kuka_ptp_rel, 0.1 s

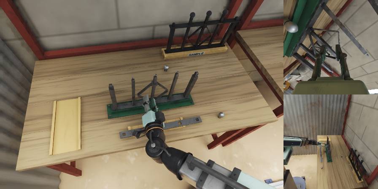R joints 49 62 40 40 -99 -46 -20, 345 -579 140, -9 -97 -23, 70 -22 68, 30. Torso joints 713. Base. Camera 461 -245 761, -12 -51 -85, -98 19 3

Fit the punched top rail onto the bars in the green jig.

PTP_REL {A1 0.25, A2 1.10, A3 -1.4, A4 -1.4, A5 6.47, A6 -0.21, A7 -3.61}
GRIP(52.3)
